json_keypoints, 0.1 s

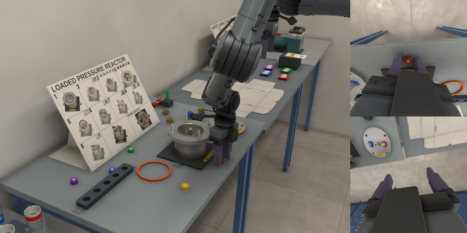R 200 -270 1100, 0 0 -100, 0 -100 0, 94. L 204 142 840, 0 0 -100, 27 96 0, 38. Base. Camera -163 1183 1510, 42 -80 -43, -88 -47 1
{"right": {"points": [200.3, -270.1, 1219.9, 200.4, -213.1, 1099.9, 200.4, -327.1, 1099.9]}, "left": {"points": [203.8, 142.1, 959.6, 211.8, 169.9, 839.6, 196.3, 114.4, 839.5]}, "base": [0.0, 0.0, 0.000]}

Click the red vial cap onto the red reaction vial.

{"right": {"points": [200.4, -270.3, 1219.9, 200.4, -213.3, 1099.9, 200.4, -327.3, 1099.9]}, "left": {"points": [203.2, 142.4, 959.3, 208.3, 159.6, 839.4, 198.7, 125.3, 839.3]}}
